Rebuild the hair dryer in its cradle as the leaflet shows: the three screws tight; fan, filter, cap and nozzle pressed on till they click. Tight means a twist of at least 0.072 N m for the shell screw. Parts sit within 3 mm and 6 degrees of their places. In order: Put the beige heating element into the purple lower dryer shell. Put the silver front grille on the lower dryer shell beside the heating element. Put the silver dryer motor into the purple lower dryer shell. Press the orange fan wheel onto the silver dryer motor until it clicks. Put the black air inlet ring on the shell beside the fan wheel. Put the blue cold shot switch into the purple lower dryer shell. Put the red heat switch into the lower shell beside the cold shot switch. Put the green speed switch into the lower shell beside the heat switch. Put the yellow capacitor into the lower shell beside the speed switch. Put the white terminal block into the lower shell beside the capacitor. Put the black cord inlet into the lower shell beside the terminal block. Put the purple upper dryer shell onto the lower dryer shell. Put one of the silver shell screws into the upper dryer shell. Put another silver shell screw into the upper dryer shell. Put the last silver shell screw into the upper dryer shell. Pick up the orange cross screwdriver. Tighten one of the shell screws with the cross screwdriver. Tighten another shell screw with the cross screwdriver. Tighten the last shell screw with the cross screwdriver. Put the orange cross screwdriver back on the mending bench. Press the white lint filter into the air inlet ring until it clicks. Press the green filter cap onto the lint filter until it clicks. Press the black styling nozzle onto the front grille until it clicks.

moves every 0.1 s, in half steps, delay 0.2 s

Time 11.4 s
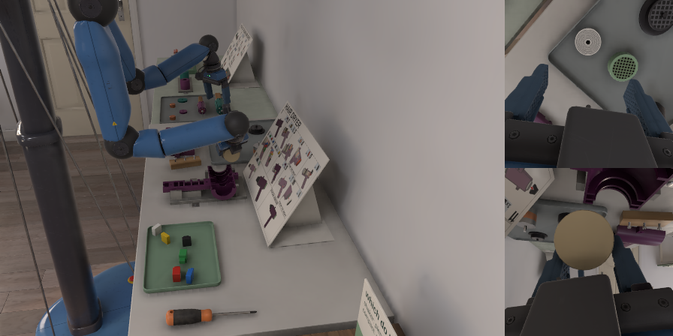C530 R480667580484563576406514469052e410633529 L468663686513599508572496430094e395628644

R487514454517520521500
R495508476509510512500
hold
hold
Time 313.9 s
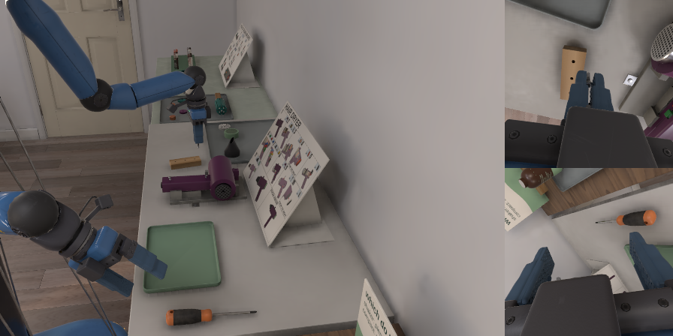C530 R453644406569572510428565524094e347620441 L458667605500600500527500404008e390612565

L570472426498510501500
L571486423498510501500
L571498423500510500500
L565516430499510498500
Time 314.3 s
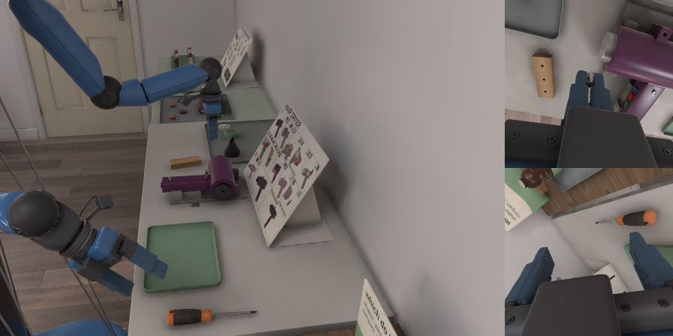C530 R453645406568572510428565524094e347620441 L473659590500600500520500402008e400608561

L558538439499508498500
L544546453499506498500
L530538467499504498500
L517524483
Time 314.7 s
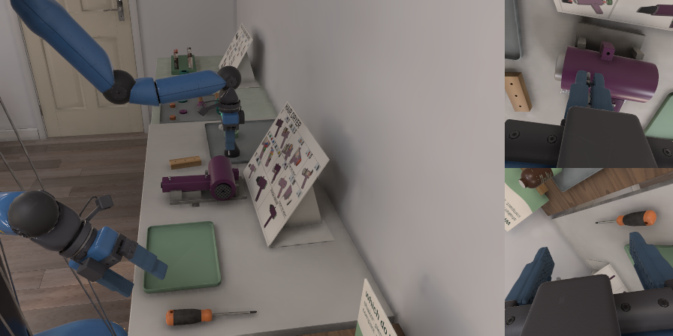C530 R453645406568572510428565524094e347620441 L487665575499600500513500401008e410602557

L506510493
hold
hold
hold
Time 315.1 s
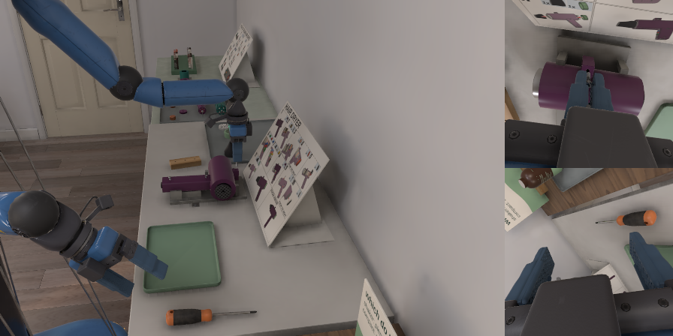C530 R453645406568572510428565524094e347620441 L490670571500600500512500401008e412600557

L499502503
L499506503501500502500
L498510501
L498510501
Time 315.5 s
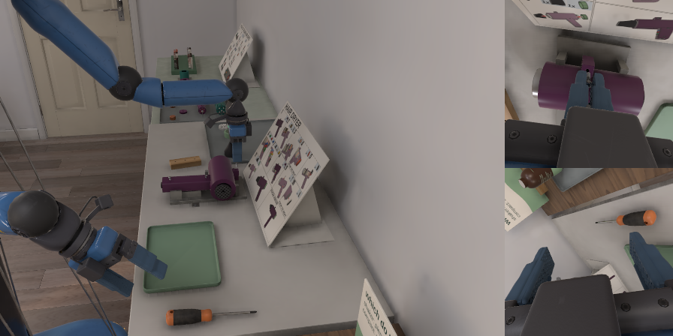C530 R453645406568572510428565524094e347620441 L490670572500600500512500401008e412600557

L498510501
L498510501
L500510500
L500510500
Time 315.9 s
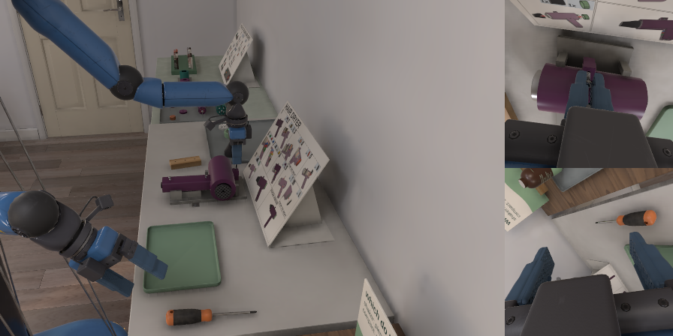C530 R453645406568572510428565524094e347620441 L490672572499600500512500401008e413600557

L500510500
L500510500
L500510500
L500510500
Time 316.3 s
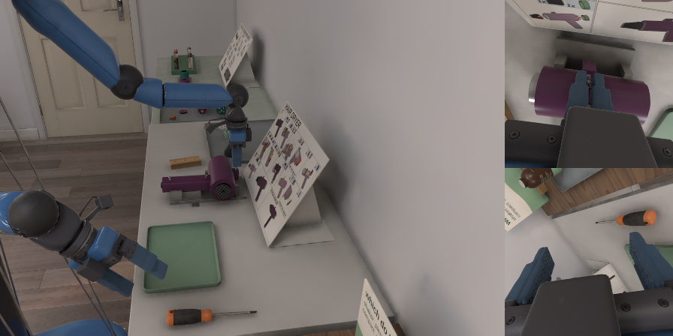C530 R453645406568572510428565524094e347620441 L490675572499600500512500401008e413599557

L500510500
L500510500
L500508500
hold
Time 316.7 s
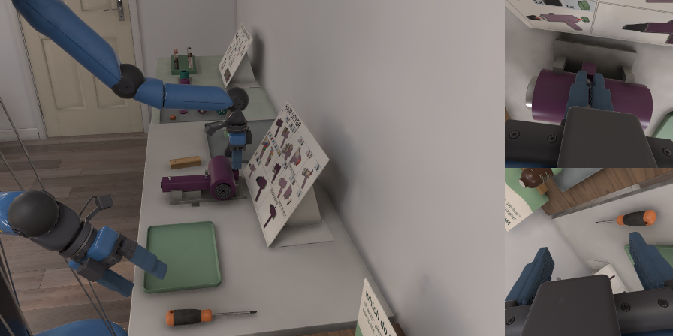C530 R453645406568572510428565524094e347620441 L490677572499600500512500401008e414599557

L498504501
hold
hold
L500502500
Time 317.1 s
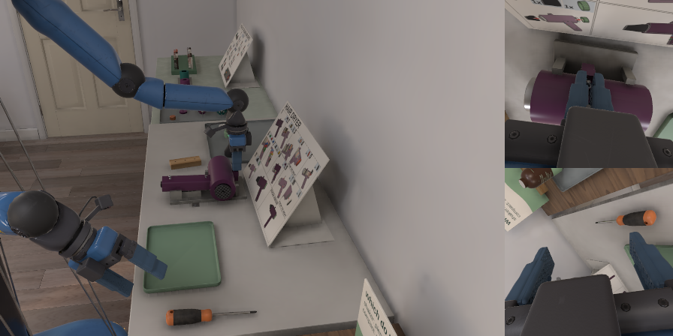C530 R453645406569572510428565524094e347620441 L490678572499600500512500401008e414599557

hold
hold
hold
L501502497
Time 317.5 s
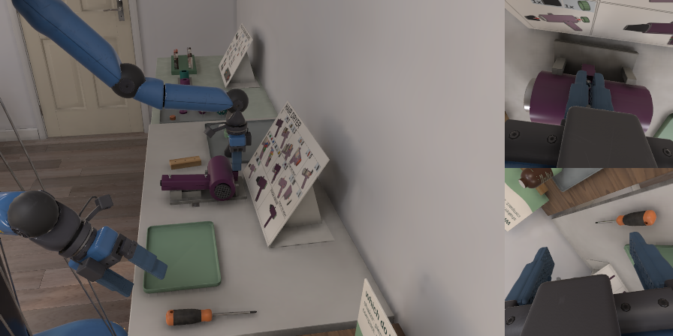C530 R453645406569572510428565524094e347620441 L490678572499600500512500401008e414599557

L502502499
hold
L501500502
L499500503
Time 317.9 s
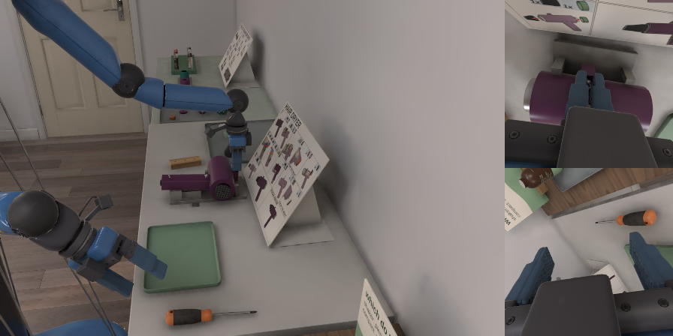C530 R453645406569572510428565524094e347620441 L490678572499600500512500401008e414598557

hold
L499502498
hold
L503500497
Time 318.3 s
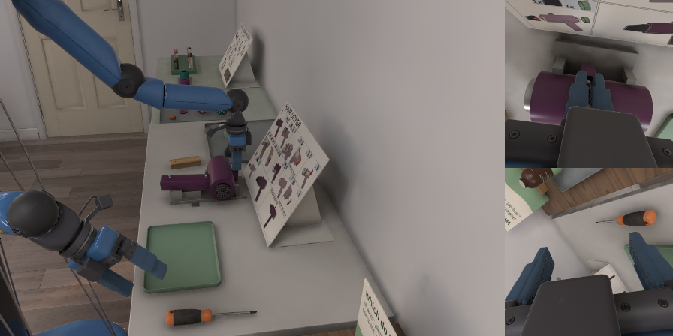C530 R453645406569572510428565524094e347620441 L490678572499600500512500401008e414599557

hold
L504502499
L504502500
L503500503
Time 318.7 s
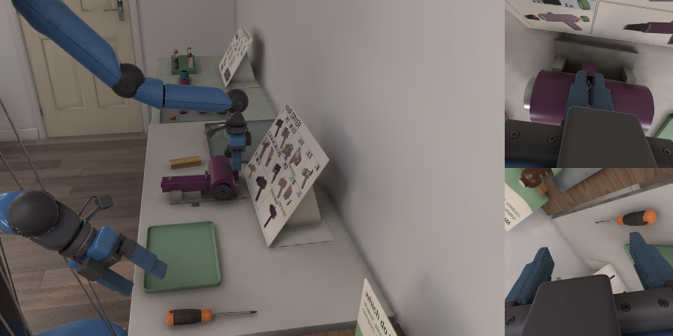C530 R453644406569572510428565524094e347620441 L490678572499600500512500401008e414598557

hold
L503502501
L501502502
L500500500
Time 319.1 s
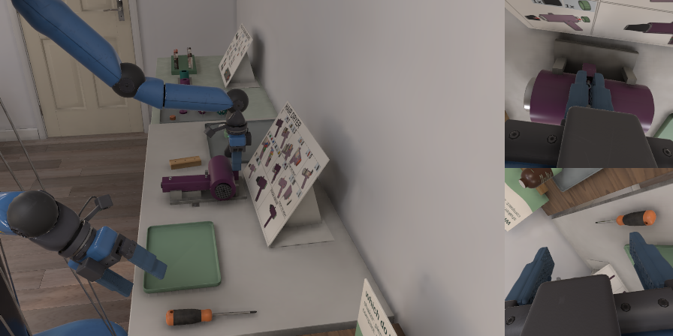C530 R453645406569572510428565524094e347620441 L490678572499600500512500401008e414598557

hold
L499502498
L499502496
hold
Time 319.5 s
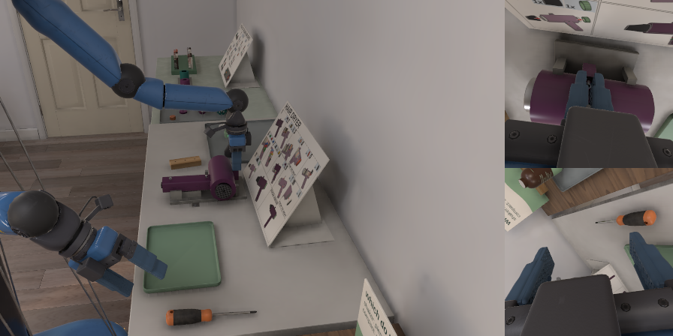C530 R453645406568572510428565524094e347620441 L490678572499600500512500401008e414599557

hold
L502502499
hold
hold
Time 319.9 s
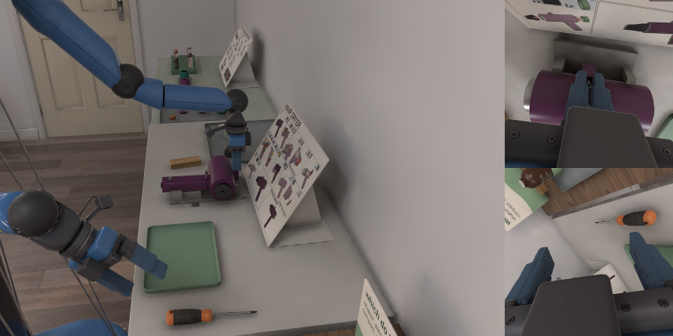C530 R453645406569572510428565524094e347620441 L490678572500600500512500401008e414599557

hold
hold
hold
hold
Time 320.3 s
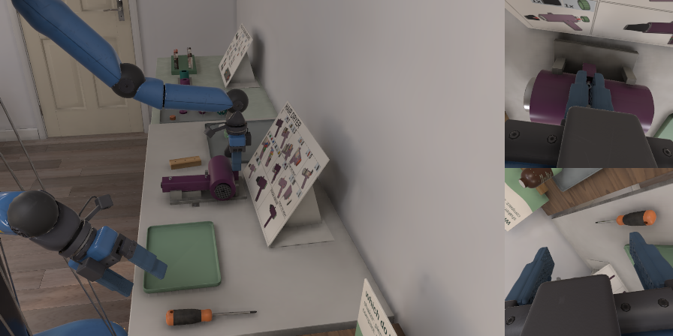C530 R453644406569572510428565524094e347620441 L490678572499600500512500401008e414599557

hold
hold
hold
hold
hold
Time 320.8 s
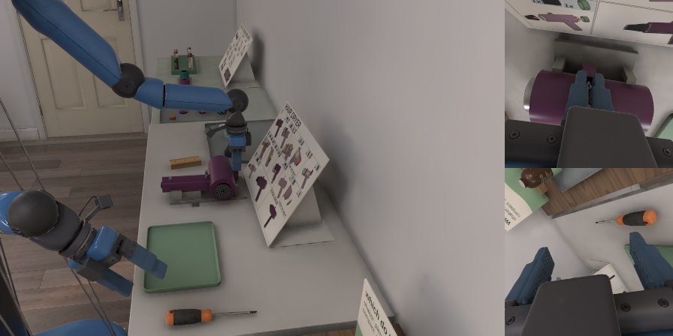C530 R453644406569572510428565524094e347620441 L490678572499600500512500401008e414599557

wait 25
R500500500500500500460 L502500499500500500515
R500500500500500500460 L502500499500500500511
R502500499500500500460
hold
R500500500
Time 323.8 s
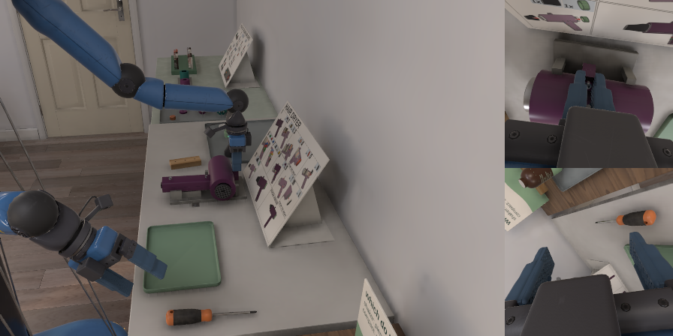C530 R453645406569572510428565524094e347620441 L490678572499600500512500401019e414599557

R498500501500500500460
R498498501500500500463
hold
hold
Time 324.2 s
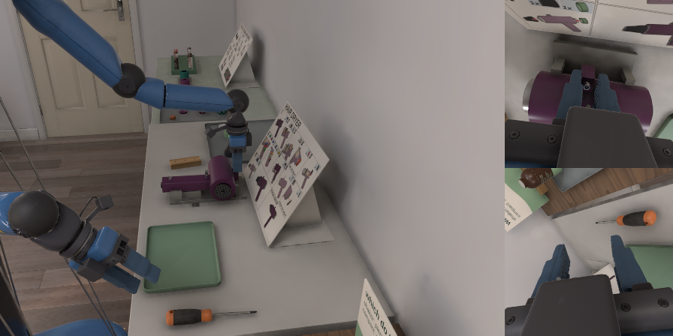C530 R453645406568572510428565524038e347620441 L490678572499600500512500401019e414598557

hold
hold
R507512508493490503500 L498488501
R519528516481476507500 L498470501
R532544528468458512500 L500452500
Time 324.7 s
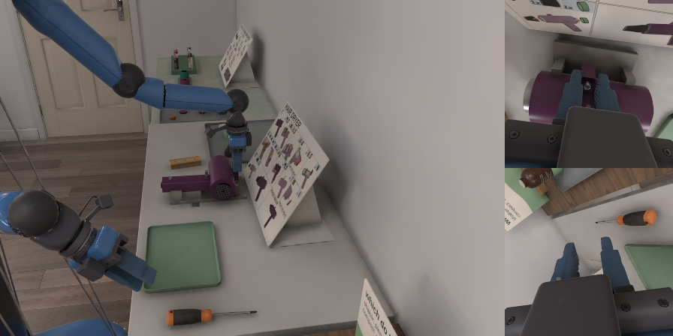C530 R454645406568572510428565522030e347620441 L490678572499600500512500401019e414599557

R542556537458442514500 L500438500
R548566542453432516500 L500442500
R551568543453426516500 L500458500
R551566543455424517500 L500476500
